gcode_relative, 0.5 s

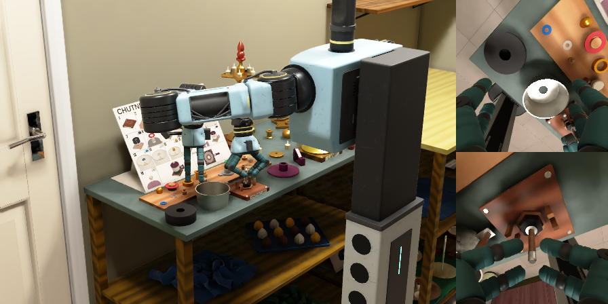R 363 11 51, -23 10 -97, -46 -89 2, 16, tips 19 -16 109, 19 16 109, -19 16 109, -19 -16 109. L 403 200 129, 0 0 -100, 74 -68 0, 101, tips 18 59 131, 19 -59 131, -19 -59 131, -19 59 131. Base. Camera -919 1446 887, 64 -67 -36, -73 -69 -1

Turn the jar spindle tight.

T1 G91 G1 X7.1 Y-19.7 Z-5.9 A0.5 B-0.1 C62.0 S16.0
T2 G91 G1 X0.0 Y0.0 Z0.0 A0.0 B0.0 C0.0 S101.7
